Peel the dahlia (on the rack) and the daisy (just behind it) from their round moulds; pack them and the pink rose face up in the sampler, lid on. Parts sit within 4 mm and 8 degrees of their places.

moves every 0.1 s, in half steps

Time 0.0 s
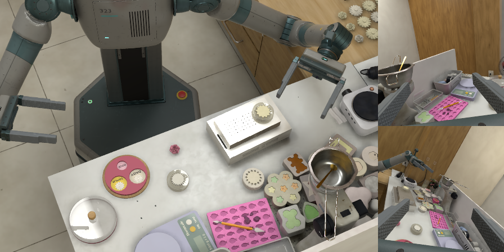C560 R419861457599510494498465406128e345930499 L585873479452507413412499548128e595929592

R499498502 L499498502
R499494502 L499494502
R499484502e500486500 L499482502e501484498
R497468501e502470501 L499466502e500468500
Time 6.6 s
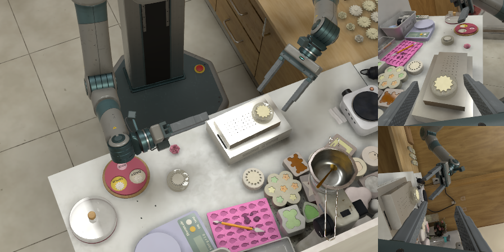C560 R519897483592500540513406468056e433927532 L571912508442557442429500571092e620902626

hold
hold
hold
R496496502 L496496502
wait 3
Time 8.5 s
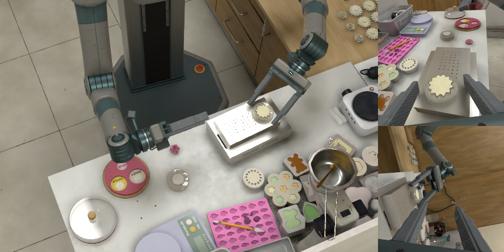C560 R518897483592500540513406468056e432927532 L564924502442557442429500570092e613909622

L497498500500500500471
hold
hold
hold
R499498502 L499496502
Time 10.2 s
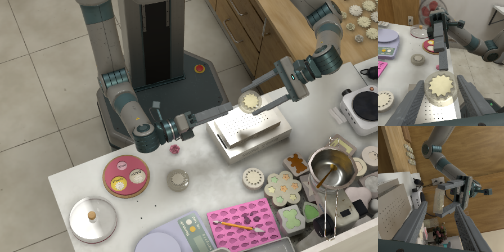C560 R537896491592500540513406468056e444928537 L549896496419555481459469586067e618899582

L448488480505508503500
L460494487
L476496493
hold
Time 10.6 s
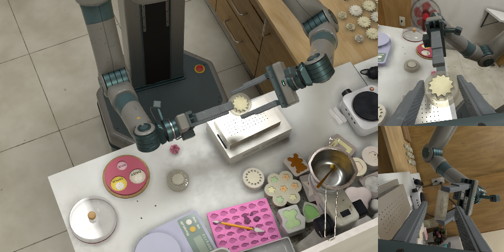C560 R537896491592500540513406468056e444929537 L542895493417554486463466586066e614899575

L496498499
hold
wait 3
R499498502500500500460
R499498502500500500460
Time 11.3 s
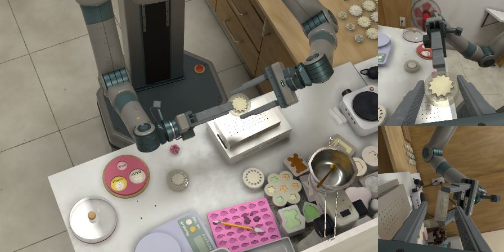C560 R537896491592500540513406468056e444929537 L542895493417554485463466586066e614899575

R499498502500500500460
R497498500500500500482
hold
hold
hold
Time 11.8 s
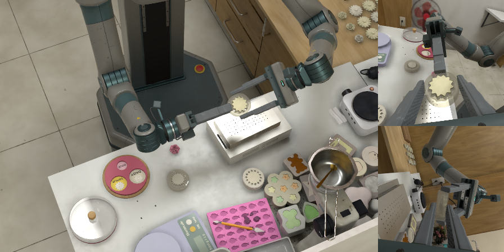C560 R537896491592500540514406468020e444929537 L542895493417554485463466586067e614899575

hold
L496498502500500500526
hold
hold
L499498502
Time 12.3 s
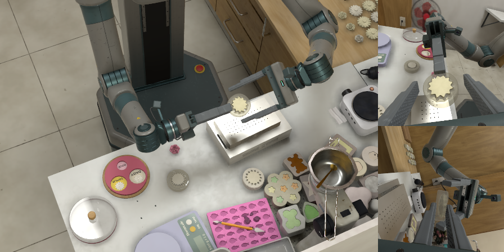C560 R537896491592500540514406468020e444929537 L541895493417554485463466586093e614899575

R499498502508500503500 L499498502505498503500
R499498502526500511500 L500498503510494510500
R499498502551500521500 L503498507518490515500
R499496502576500531500e503498500 L504498508527484524500
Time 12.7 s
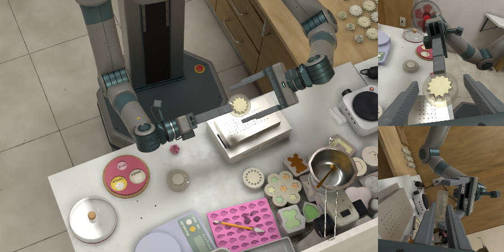C560 R537896491592500540519412456020e443928536 L542895493415551486462460583093e614900576

R497496500593500538500 L506498509534482529500
R497496500602500542500e504498501 L508500510539480532500
R496498502604500544500 L508500510539478532500
R499498502604500544500 L509498509539478532500
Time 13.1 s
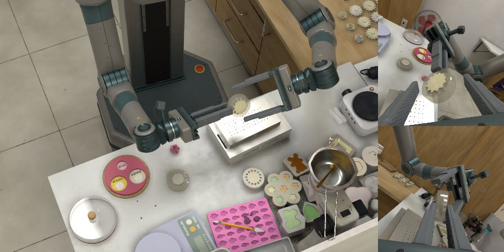C560 R537896491592500540535450421019e444928536 L543895494409540486462439570093e613903582

R498498503605500545500e503500500 L508498510537478534500
R499498502605502545500 L510498507537478534500
R497498500605502545500 L508500506537478534500e484530540
R497498500607502543500 L508500506539478532500e483528542
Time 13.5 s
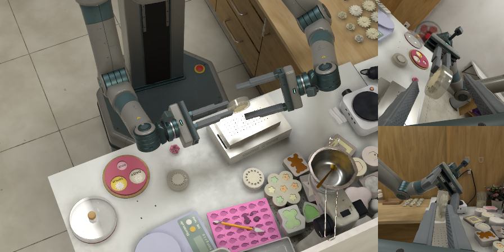C560 R537896491592501539538525411019e443928536 L545895495405523480470416546093e612908589

R497498500607500543500 L508498506539478532500
R497496500607500543500e501498498 L510498507539478532500
R499498502605500545500 L510500507537478534500
R499498502605500545500e503500500 L511500505537478534500
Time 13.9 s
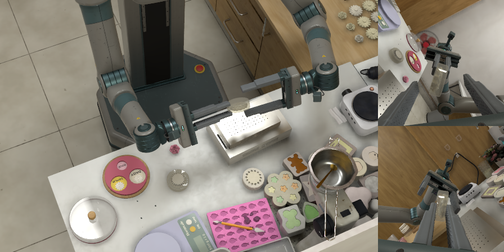C560 R537896491592500540523581446019e443928536 L547895496405510471483404521093e609912598

R498498503598500542500 L511500505534480531500
R496496502584500534500 L509500504530484526500
R497498500560500525500 L506500502523488519500
R497498500534500514500
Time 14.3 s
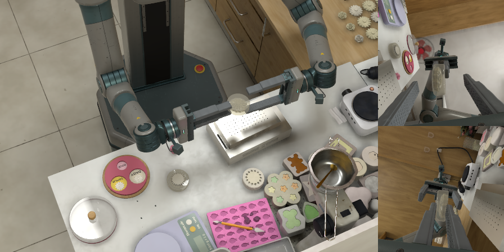C560 R537896491592500540502600494019e443928536 L549896497407501462499400502093e608914605

L499498502
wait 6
L496498502
hold
hold
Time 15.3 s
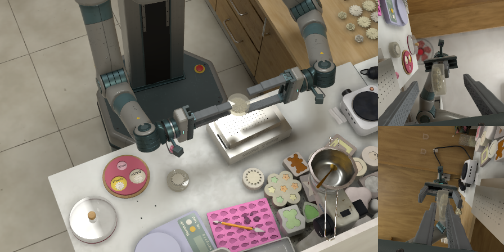C560 R537896491592501540500600500019e442928536 L549896497408500461500400499093e608914606

L497500500500500500460
L497498500500500500460
L499498502500500500460
L498498503500500500460
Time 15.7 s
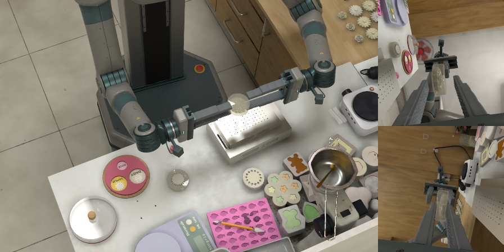C560 R537896491592501540500600500019e442928536 L549896497408500461500400499042e608914606

L498498503500500500468
hold
R499500502496500509500 L497500500502500490500
R499504502488500531500e488486465 L497504500512500469500
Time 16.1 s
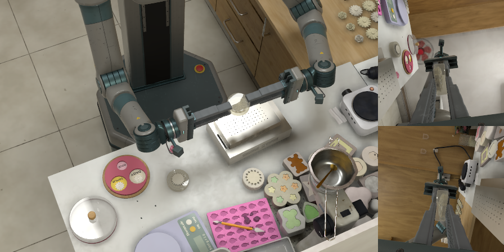C560 R537896491592502540499600499019e442928535 L549896497408501461499400499021e608914606

R496508502478500548500 L497508500520500451500
R496514502474500558500 L499514502524500441500
R497520500474500558500 L499520502524500441500
R497524500477500557500 L497524500523500443500e552432444
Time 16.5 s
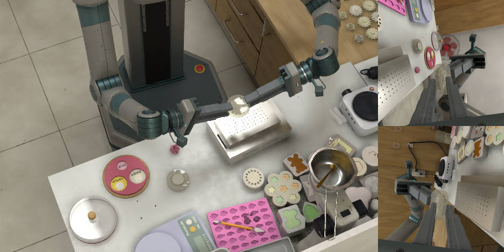C560 R537899491586534537469594486019e438923524 L550899497413534464469406486020e621901602

R498528499477500554500e487448415 L498528499522500444500
R499536502477500554500e485444414 L498538499523500446500
R502546501477500554500e482436411 L496546499523500446500
R502554504478500553500e492438421 L494554498522500447500
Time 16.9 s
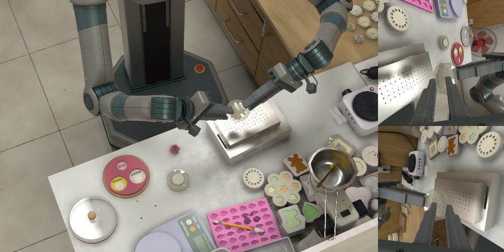C560 R537904491573561532444579476019e436914510 L550904497426560469445420476020e627892591

R505554503479500547500e499438428 L492554497519500452500
R507548505482500539500e507448444 L490548498516500460500
R508536506489500529500e517458458 L485536497510500468500
R513522509499500522500e525464468 L479520495500500476500
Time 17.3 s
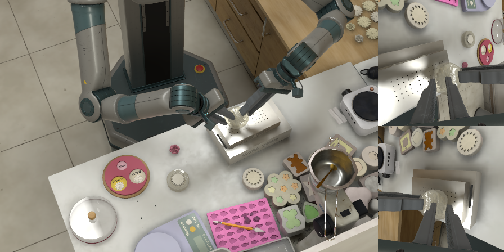C560 R538913491554581523425558468019e436905499 L550913497446581477426441468020e625889580

R519510511509500519500e531464470 L475510494489500480500
R525502513518498515500e534456465 L469504493480500483500
R528500515524498514500e534456465 L464500492476500486500
R528498515523498509500e530462472 L464500492477502491500
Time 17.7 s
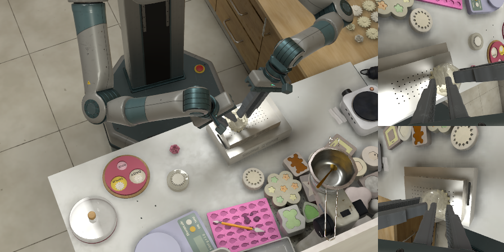C560 R539916491541587529417548471019e440897493 L548916496459587471418451470019e624889578

R527496517e519478484 L465498490487502498500
R523494519497500490500 L470498491503502507500
R521496519478500482500 L470496491522502518500
R519496521460500474500 L471496489539502525500
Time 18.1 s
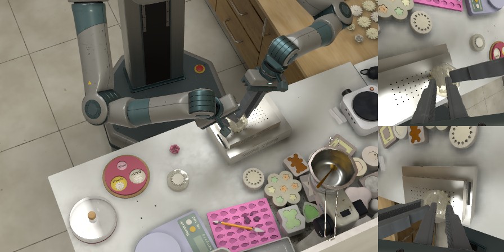C560 R540916491538588530416546472019e440894490 L548916496462588470416454471019e623889575

R518496523455496471500 L472496488545502529500
R519494525459496471500 L473494486541500529500
R519494525476494478500
R518494523502494490500 L475488490498498510500
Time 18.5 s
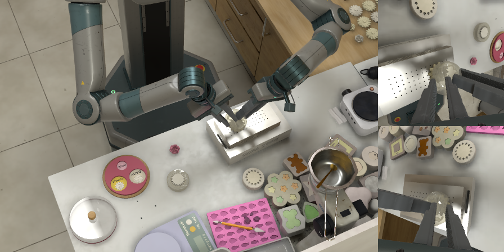C560 R540915491549587503421546459019e433898492 L547916496451587496422454458019e620887567

R517492521523494499500 L479486492478498504500
R515488518533494501500 L482482495467498499500
R511482512530496499500 L484478498469500503500
R508474510523498492500 L487474501477502508500
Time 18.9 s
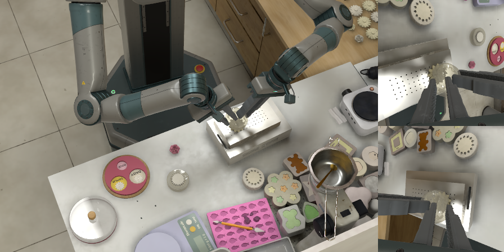C560 R539914491546588516420548464019e434896491 L548914496454587484421452463019e622887572

R501466508516498484500 L492468501483502517500
R498460506513498475500 L496462502486500524500
R493452503513498470500 L499454504487500530500
R489446502514498466500 L504446505486500534500
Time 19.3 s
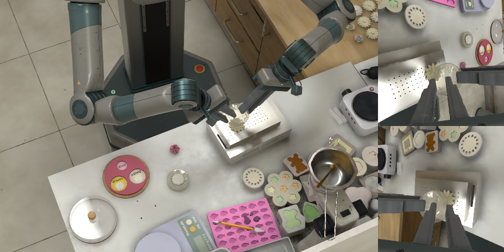C560 R538909491553582522424557468019e430897492 L549909496447582478425443467019e626887579

R488450499515498469500 L507450505487500530500
R490466500 L505468503491500520500
R494484501504500491500 L502484501
hold
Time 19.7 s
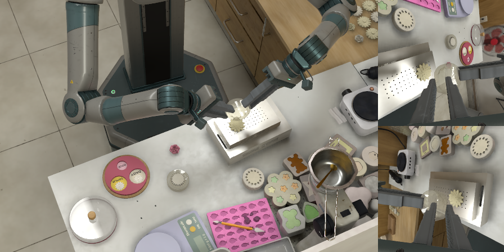C560 R537902491565571528435571472019e425900494 L550902497434570472436429472020e628888586

hold
hold
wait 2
R496498502499498502540
R496498502499498502540
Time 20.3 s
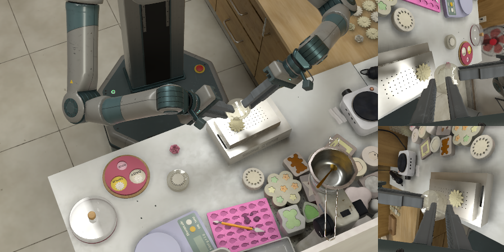C560 R537902491565570527435571472022e425900494 L550902497434570472436429472020e628888586

R496498502499498502540
R497498500500500500535
hold
hold
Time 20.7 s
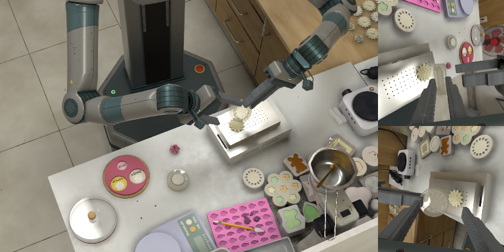C560 R536902491565571527435571472086e425900494 L550902497435571472435429472020e628888586

R497496500
R485484497
R469466488498498499500e488486489 L499498502498502499500
R466452469487490498500 L504498505486514492500
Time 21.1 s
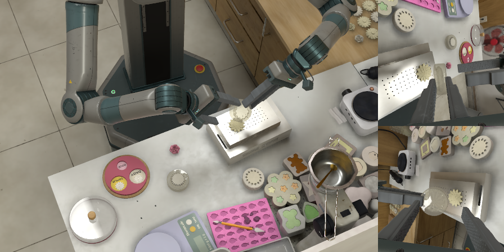C560 R535900490565571527435571472086e423899493 L550902497435571472435429472020e628888586

R472446449473478493500 L509498509469530485500
R499460436456466489500 L516498511447550478500
R525482430444458485500 L522498513432564472500
R548498428435454484500 L527496514421574466500
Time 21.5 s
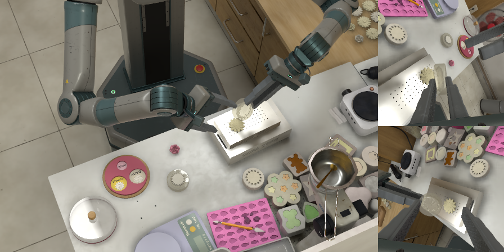C560 R533893480565573523446565446086e423891488 L553902498436571470424435508020e629887589

R557506425431452483500 L529498518418578464500
R562508426429452482500 L527498517416580463500
R563510427432452482500 L527498517414580462500
R561516430434452483500 L527500517416580460500
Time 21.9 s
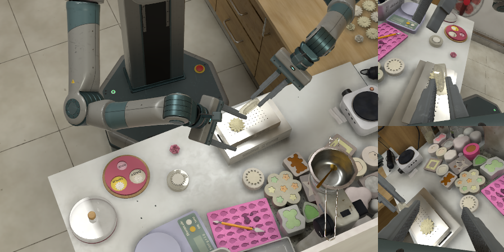C560 R544895467567573513473540412086e429887484 L558902501436569465432471568020e632885597

R557524433437456482500 L527504517415578457500
R551544441443460484500 L527508517416576456500
R543566449452466486500 L527512517415576455500
R529586466465478490500 L529514518413574454500
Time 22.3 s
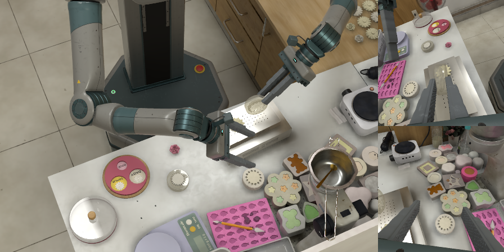C560 R554901456571570506500509400086e433886484 L563903504437566460471527592020e634884606

R515600482480488493500e507546532 L527516517413574454500
R505604493e505550535 L527516517416572453500
R500604500 L526518516417568454500
R497590500 L522530513430558461500
